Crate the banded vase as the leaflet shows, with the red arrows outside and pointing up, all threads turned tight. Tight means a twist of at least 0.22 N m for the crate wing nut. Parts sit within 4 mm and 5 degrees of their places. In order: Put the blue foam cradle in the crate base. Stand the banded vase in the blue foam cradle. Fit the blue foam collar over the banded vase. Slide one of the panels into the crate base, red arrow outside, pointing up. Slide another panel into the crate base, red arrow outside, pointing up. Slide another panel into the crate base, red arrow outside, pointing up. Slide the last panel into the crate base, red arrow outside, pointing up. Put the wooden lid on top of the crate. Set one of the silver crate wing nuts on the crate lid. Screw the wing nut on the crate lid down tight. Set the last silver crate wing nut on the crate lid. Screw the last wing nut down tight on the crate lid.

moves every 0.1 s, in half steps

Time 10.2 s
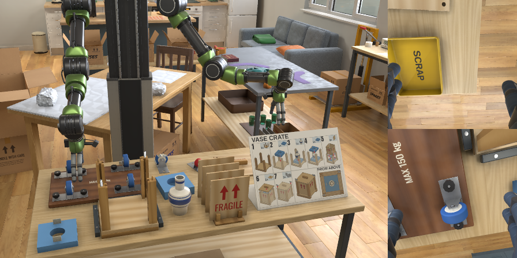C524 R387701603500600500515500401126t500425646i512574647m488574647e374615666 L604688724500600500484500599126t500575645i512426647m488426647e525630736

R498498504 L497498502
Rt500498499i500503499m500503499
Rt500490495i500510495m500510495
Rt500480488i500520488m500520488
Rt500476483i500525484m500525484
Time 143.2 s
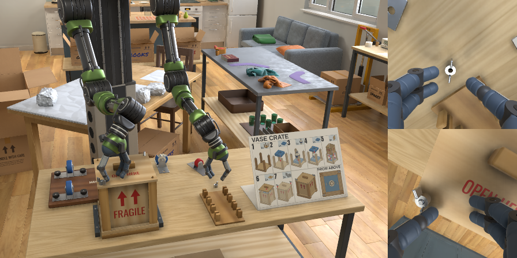C524 R432678551493599492561511578038t500474644i512530646m488529646e401634642 L527724635500600500589500454035t500526646i512474647m488474646e477642718

R445500486499444498500t500497501
R436500501499444498500
R435500520500444500500t500494501
R440500535500444500500t500493501
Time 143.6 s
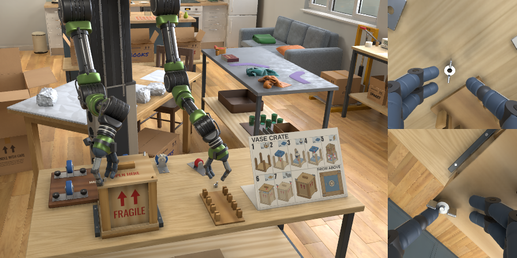C524 R425678549496599491537510592039t500473645i512530646m488529646e393639647 L527724635500600500589500454035t500526646i512474647m488474646e477642718

R456500547500444500500t500496501
R473498553500444500500t500498501
R496498549500444500500t500501500
R510498541500446500500t500503500
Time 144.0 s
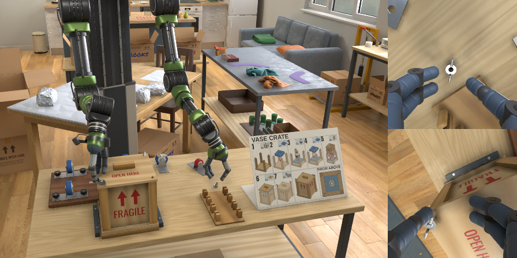C524 R418678556499599490503510599047t500465646i512530646m488529646e385644657 L527724634500600500589500454035t500526646i512474647m488474646e477642718

R515498526500462500500
R511498515500478500500t500505499
Rt500505499
Rt500506499
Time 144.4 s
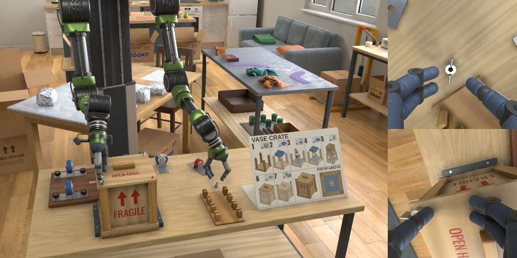C524 R420678559501599490487510599044t500468646i512530646m488529646e384645659 L527724634500600500589500454035t500526646i512474647m488474646e477642718

hold
hold
hold
R502498503499500498500
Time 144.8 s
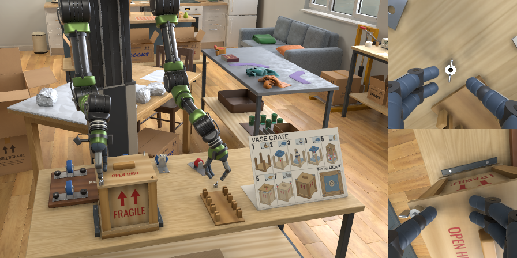C524 R420678559501599490486510599041t500471646i512530646m488529646e384645659 L527724634500600500589500454035t500526646i512474647m488474646e477642718

R503500501
R505500501
hold
R506498503
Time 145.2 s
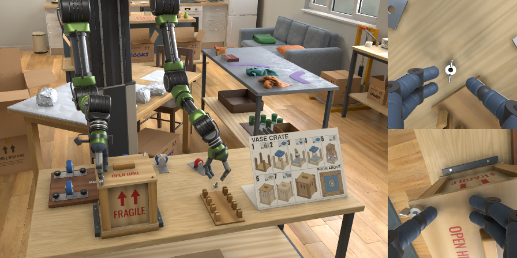C524 R421678559502599490487511599040t500472645i512530646m488529646e384645659 L527724635500600500589500454035t500526646i512474647m488474646e477642718

Rt500500499
Rt500499499
hold
Rt500499500
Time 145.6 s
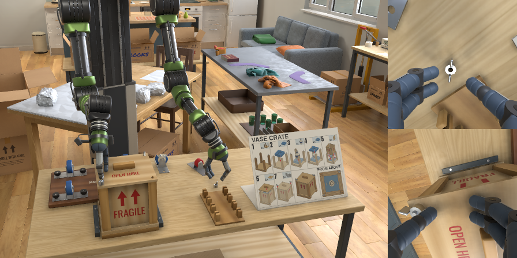C524 R421678559502599490487510599041t500471645i512530646m488529646e384645659 L527724634500600500589500454035t500526646i512474647m488474646e477642718

hold
R502494503t500502501i500496500m500496500
R501482502t500510501i500489500m500489500
R502466499503500501500t500505499i500496499m500496499
R505464488505502501500t500515495i500489497m500489497
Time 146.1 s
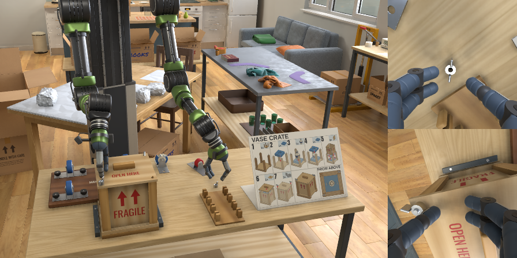C524 R421676559502599490486510599028t500477645i512523646m488523646e385645659 L527724634500600500589500454035t500526646i512474647m488474646e477642718

R508468474508502502500t500523490i500482494m500482494
R511482459510504501500t500500501i500499501m500499501
R513492451510504501500t500495504i500501503m500501503
R512500446510504501500t500496504i500502502m500502502
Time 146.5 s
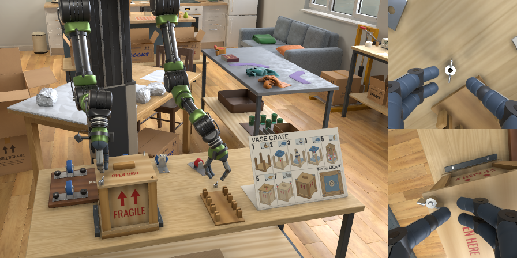C524 R423673553501600495488505599014t500485643i512516645m488516645e388641650 L527724635500600500589500454035t500526646i512474647m488474646e477642718

R513506451508504502500t500495502i500502501m500502501
R509518464505504501500
R505528481t500496501m500502501
R500526493i500501501
